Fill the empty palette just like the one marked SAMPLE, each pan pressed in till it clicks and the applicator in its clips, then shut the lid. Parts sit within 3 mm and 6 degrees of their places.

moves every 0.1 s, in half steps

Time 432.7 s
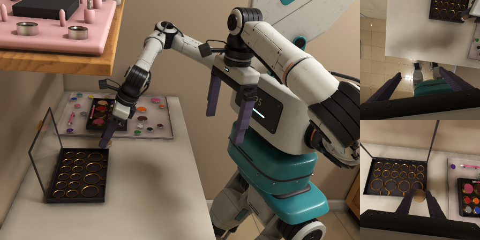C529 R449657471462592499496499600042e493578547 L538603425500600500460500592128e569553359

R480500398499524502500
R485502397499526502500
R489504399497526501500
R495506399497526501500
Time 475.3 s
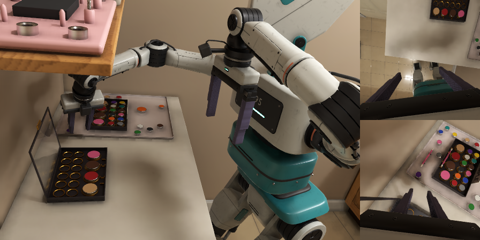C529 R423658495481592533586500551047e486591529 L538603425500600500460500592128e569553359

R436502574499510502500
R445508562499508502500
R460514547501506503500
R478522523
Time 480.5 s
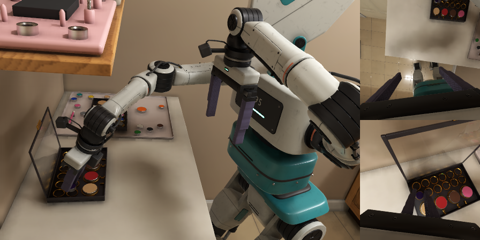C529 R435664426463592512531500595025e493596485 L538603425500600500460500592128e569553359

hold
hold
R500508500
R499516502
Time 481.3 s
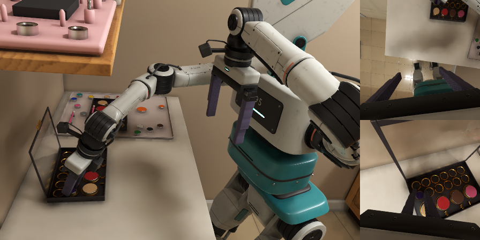C529 R435668426463592512531500595025e493598485 L538603425500600500460500592128e569553359

R499518502
hold
R497508501
R497502501
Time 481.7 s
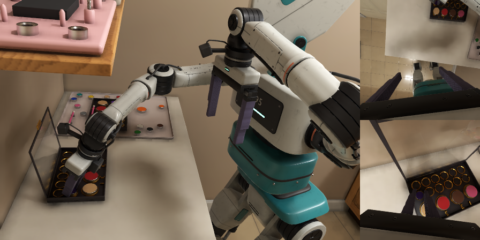C529 R435669426463592512531500595025e493598485 L538603425500600500460500592128e569554359

hold
hold
hold
R497502501500500500515
R497502501500500500505
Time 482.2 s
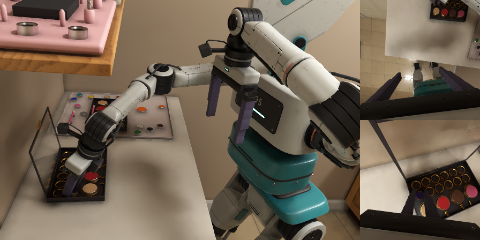C529 R435669426463592512531500595025e493598485 L538603425500600500460500592128e569554359

hold
hold
hold
hold
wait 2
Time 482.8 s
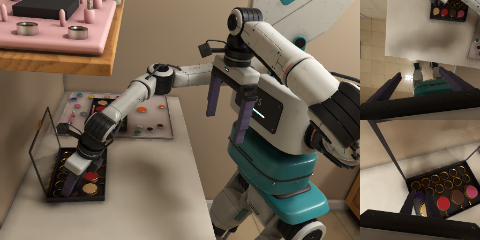C529 R435669426463592512531500595030e493598485 L538603425500600500460500592128e569553359

R500480500
R502462505500502500500
R513458533500506500500
R524466563500512500500
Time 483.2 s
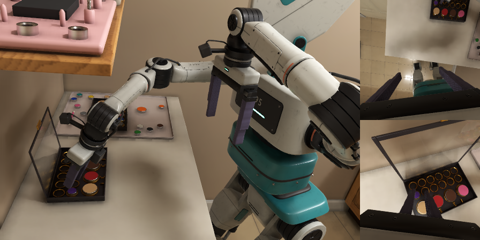C529 R437662431463592513534500594030e491594489 L538603425500600500460500592128e569554359

R529474589500518500500
R536480600501520498500e478470599
R540486604501520498500e484476599
R540488606501520498500
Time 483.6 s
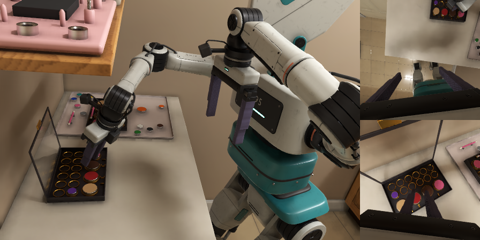C529 R445658452465592518546501589030e486589510 L538603425500600500460500592128e569553359

R538492605501520498500
R538494605501522498500
R540494606501522496500
R540494606501520496500
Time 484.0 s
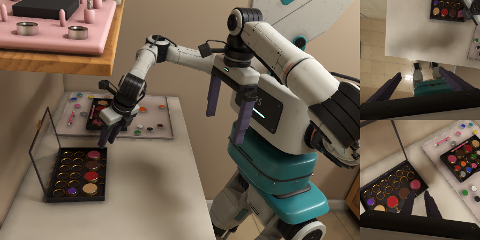C529 R453656475468592522559501581030e487588531 L538603425500600500460500592128e569553359

R540498606503520499500
R540500606503522499500
R540500604501522498500
R540500606501520498500
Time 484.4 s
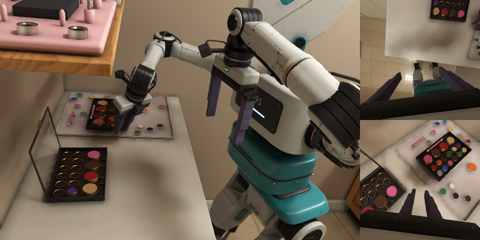C529 R462655497472592527571501571030e493588550 L538603425500600500460500592128e569553359

R540502606501520498500
R540506606503522499500e551508583
R539508603503522499500e557508579
R538510599501520498500e563516574
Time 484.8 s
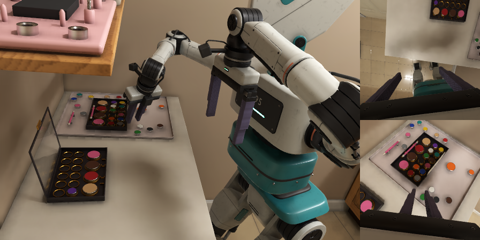C529 R471657519476592531580501559030e504590569 L538603425500600500460500592128e569553359

R533518584501516498500e559518562
R526522564503512499500
R514526536503508499500
R504526512
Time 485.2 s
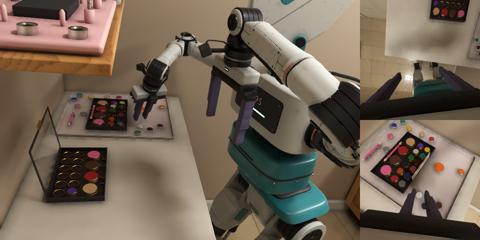C529 R475662531479592533585500553030e514594579 L538603425500600500460500592128e569553359

R499516502
hold
hold
R499516497500500500506
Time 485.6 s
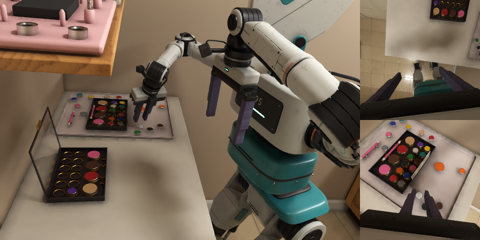C529 R475663531479592533585500553030e514594579 L538603425500600500460500592128e569553359

R499530497
R500532500
R500524500
R500512500
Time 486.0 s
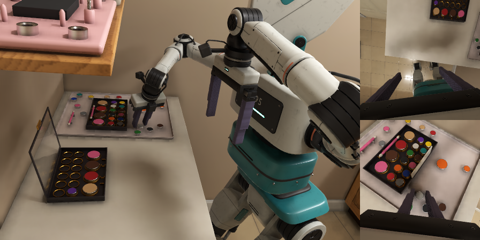C529 R475669531479592533585500553036e513596578 L538603425500600500460500592128e569553359

R501504498
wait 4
R500500500500500500464
hold
hold
hold
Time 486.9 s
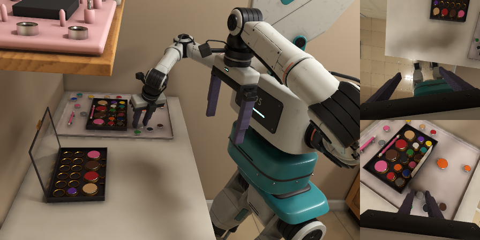C529 R475670531479592533585500553026e513596578 L538603425500600500460500592128e569553359

hold
hold
R500490500
R500470500
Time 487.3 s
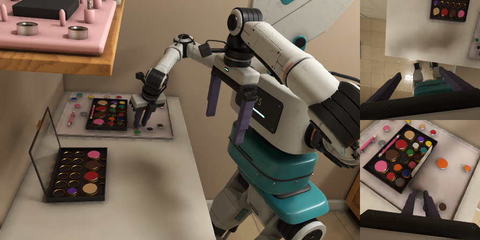C529 R475669531479592533585500553025e513596578 L538603425500600500460500592128e569553359

R492460482500496500500
R479462451500490500500
R464470421500486500500
R458476406500484500500e435474425
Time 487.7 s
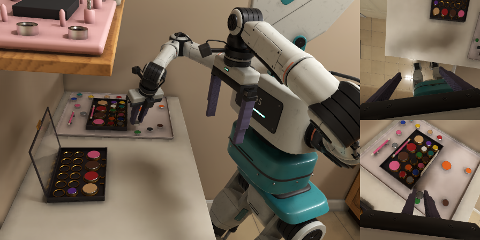C529 R471661521477592532581500558025e506593572 L538603425500600500460500592128e569553359

R457482397500480500500
R455486396500480500500
R455492396497480501500
R456494394497480501500
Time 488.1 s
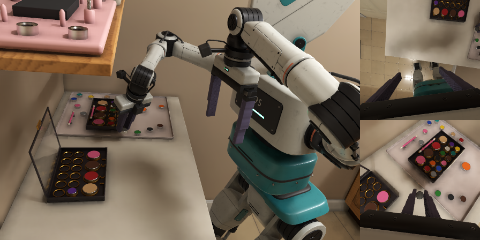C529 R461658499474592529572499569025e494589553 L538603425500600500460500592128e569554359

R456494394499480502500
R456496394499480502500
R456498394497480501500
R455500396497480501500
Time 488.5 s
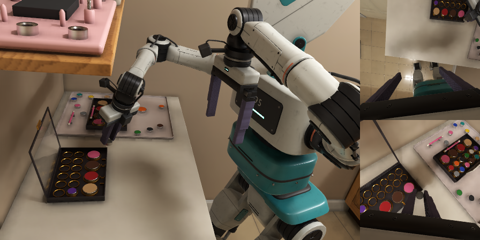C529 R451657475470592524561499579025e487588532 L538603425500600500460500592128e569554359

R455500396499480502500
R453502395499480502500e497498404
R453506395499480502500
R453510395499480504500
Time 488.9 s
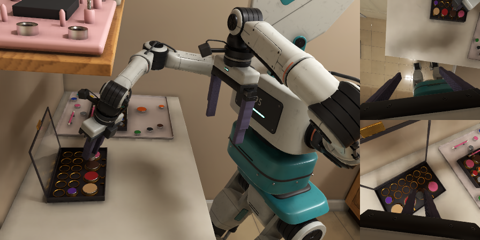C529 R442657453467592520549498587025e486589510 L538603425500600500460500592128e569553359

R458516406497482503500
R466520424497484503500
R477526450499488502500
R487528478
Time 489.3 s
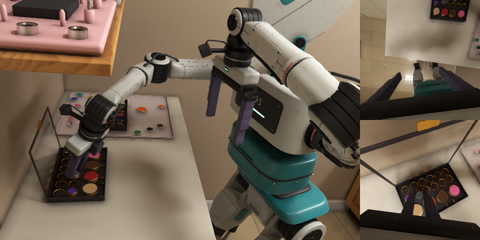C529 R435661436465592516539499592025e490593493 L538603425500600500460500592128e569553359

R494522498
hold
R499502502
hold
hold
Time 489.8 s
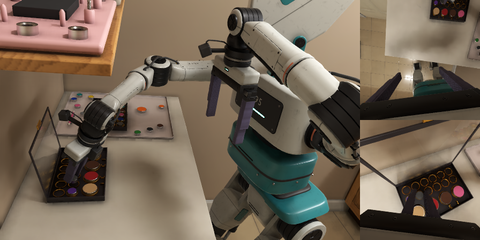C529 R434664435464592515539500592025e490594493 L538603425500600500460500592128e569553359

R500510500
R500518500
R499518502
R499514502
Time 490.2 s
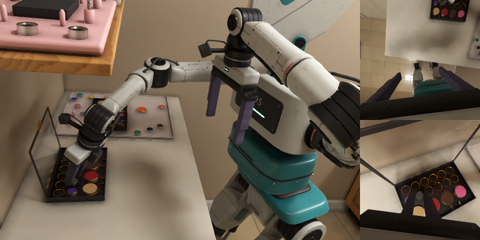C529 R434667435464592515539500592025e490596493 L538603425500600500460500592128e569553359

R500516500
R500518500
R500514500
hold
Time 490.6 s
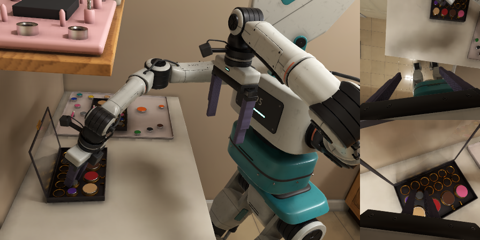C529 R434669436464592515539500592025e490597493 L538603425500600500460500592128e569553359

R500508500
R500504500
hold
hold
R500502500500500500514
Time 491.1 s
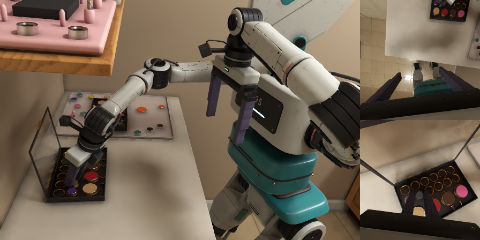C529 R434669436464592515539500592025e490597493 L538603425500600500460500592128e569553359

R500502500500500500505
hold
R500502500
hold
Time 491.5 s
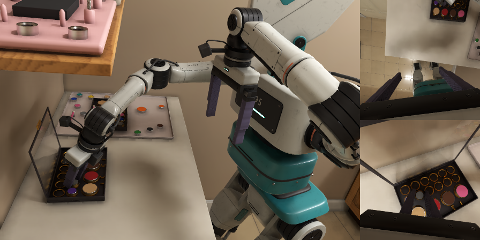C529 R434669436464592515539500592030e490597493 L538603425500600500460500592128e569553359

hold
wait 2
R500480500500500500506
R502462505
R512456529500506500500
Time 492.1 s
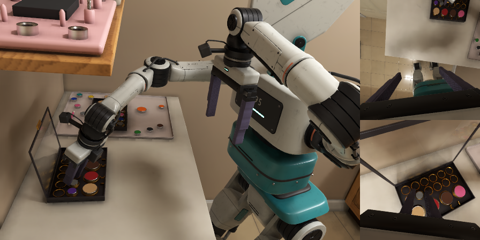C529 R434665436464592515539500592030e489595494 L538603425500600500460500592128e569553359

R525464555500512500500
R534472576500516500500
R540480589501520498500
R542486594501520498500
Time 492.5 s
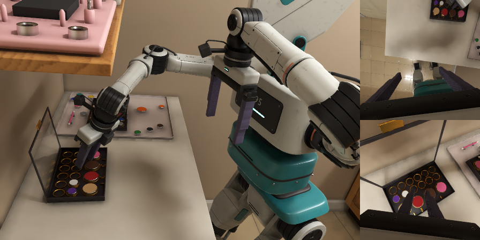C529 R441658451465592519549501587036e486590510 L538603425500600500460500592128e569553359

R544490595501520498500
R545492593501520498500
R545492593501522498500
R544494595501522498500
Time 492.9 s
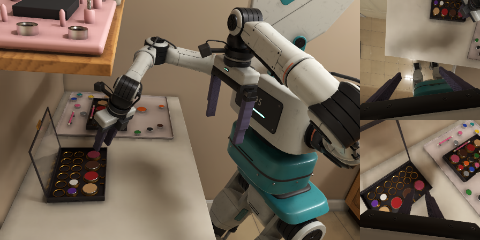C529 R451656471468592523561501579036e486588529 L538603425500600500460500592128e569553359

R544496595503520499500e516494579
R544498595503520499500e520494575
R547500594501522498500e525502579
R546504596501522498500e530502576
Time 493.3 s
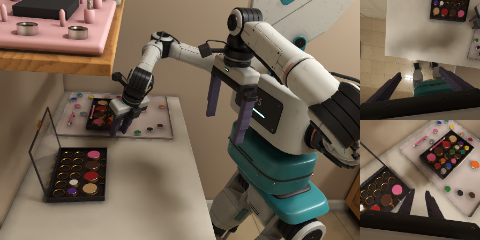C529 R461655491472592527572501569036e491588547 L538603425500600500460500592128e569553359

R544506595501520498500e535504574
R545508593501520496500
R544510590501520498500
R535516574503516499500
